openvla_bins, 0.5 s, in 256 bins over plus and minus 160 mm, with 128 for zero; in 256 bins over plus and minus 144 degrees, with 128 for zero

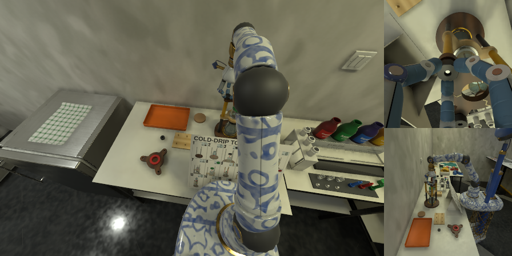R 169 -158 682, -1 60 80, 93 -29 23, 20, tips 0 -17 146, 14 9 145, -18 9 146. Base. Head 8 53. Camera 773, 0 -60 -80

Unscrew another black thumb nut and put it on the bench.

128 128 128 128 99 88 46 128 128 128 128 128 128 128 128 128 128 128 128 128 128
